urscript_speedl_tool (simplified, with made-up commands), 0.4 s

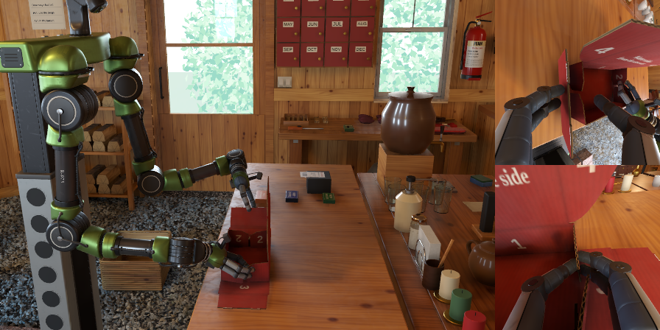R -3 787 1387, 88 47 -3, -3 1 -100, 0, tips 0 -6 143, 12 8 146, -12 8 147. L 3 705 1684, 29 75 -59, -19 -56 -80, 45, tips 0 33 145, 12 -27 146, -12 -32 147. Base. Camera 1650, 0 30 95, 100 1 0

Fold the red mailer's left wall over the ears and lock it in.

right: speedl(in_tool([0.005, 0.001, -0.002, 0.00, 0.06, 0.00]), a=5)
right: rq_move(255)
right: set_thumb([0.000, 0.000, 0.000])
right: set_index([0.000, 0.000, 0.000])
right: set_middle([0.000, 0.000, 0.000])
left: speedl(in_tool([0.021, -0.186, -0.059, -0.28, 0.28, -0.08]), a=5)
left: rq_move(160)
left: set_thumb([0.000, 0.000, 0.000])
left: set_index([0.000, -0.014, 0.002])
left: set_middle([0.000, 0.000, 0.000])
set_base([0.000, 0.000, 0.000])
